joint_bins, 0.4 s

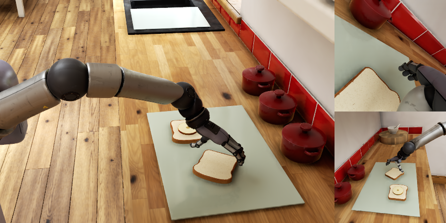R joints 128 17 27 73 104 46 -101, 657 -177 51, 4 4 -100, 85 -53 1, 81, tips 13 -31 89, 18 110 90, 3 111 91, -11 111 87. Torso joints 724. Camera 405 -983 711, 12 84 -53, 99 -13 1

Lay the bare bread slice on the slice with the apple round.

120 125 125 127 122 121 137 255 128 137 136 128 118 135 128 118 135 128 119 136 128
